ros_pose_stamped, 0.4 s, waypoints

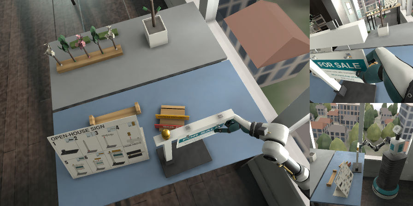R 589 -264 1034, 48 70 -53, 86 -50 11, 0, tips 16 40 124, 24 54 126, 5 53 125, -10 43 56, -22 42 50. Base. Camera 506 89 1891, 38 -28 -88, -73 -68 -9
pose: {position: {x: 0.5886, y: -0.2636, z: 1.0337}, orientation: {x: -0.746, y: -0.458, z: -0.441, w: 0.200}}
gripper: {position: 0.0000}
thumb: {thumb_x: 0.0157, thumb_y: 0.0397, thumb_z: 0.1241}
index: {index_x: 0.0237, index_y: 0.0536, index_z: 0.1261}
middle: {middle_x: 0.0055, middle_y: 0.0532, middle_z: 0.1250}
ring: {ring_x: -0.0100, ring_y: 0.0431, ring_z: 0.0558}
little: {little_x: -0.0219, little_y: 0.0419, little_z: 0.0504}
base: {forward: 0.0000, left: 0.0000, turn_left: 0.000}

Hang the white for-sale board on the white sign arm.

pose: {position: {x: 0.5876, y: -0.2635, z: 1.0320}, orientation: {x: -0.745, y: -0.457, z: -0.442, w: 0.200}}
thumb: {thumb_x: 0.0179, thumb_y: 0.0717, thumb_z: 0.1081}
index: {index_x: 0.0187, index_y: 0.0329, index_z: 0.1160}
middle: {middle_x: 0.0049, middle_y: 0.0395, middle_z: 0.1174}
ring: {ring_x: -0.0104, ring_y: 0.0425, ring_z: 0.0560}
little: {little_x: -0.0211, little_y: 0.0410, little_z: 0.0511}
base: {forward: -0.0001, left: 0.0002, turn_left: 0.000}
